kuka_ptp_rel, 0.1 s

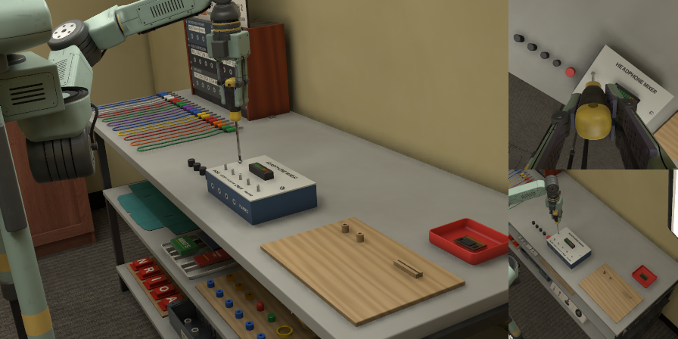R joints -72 111 70 101 65 104 -67, 658 132 225, 0 0 -100, 52 -85 0, 30. Torso joints 610. Base. Camera -8 -1182 576, 44 83 -34, 86 -50 -8

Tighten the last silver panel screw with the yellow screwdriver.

PTP_REL {A1 -0.21, A2 -0.01, A3 -0.09, A4 -0.01, A5 0.00, A6 0.00, A7 12.34}
GRIP(19.3)
